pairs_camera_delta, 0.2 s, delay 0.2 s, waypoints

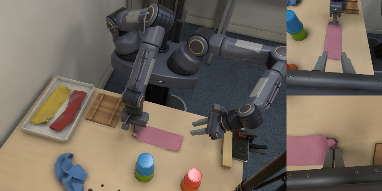R -34 156 1141, 2 66 75, -95 -21 21, 3. L 206 131 1006, -71 27 65, 30 -72 63, 33. Base. Camera 988, 6 -64 -76

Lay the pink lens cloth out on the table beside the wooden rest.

R: position x=+4 y=-4 z=-6 rotation rx=-0.1 ry=+0.0 rz=+0.4 grip=+1 | L: position x=+1 y=+1 z=+1 | base forward=+0 left=-1 turn_left=+0.0
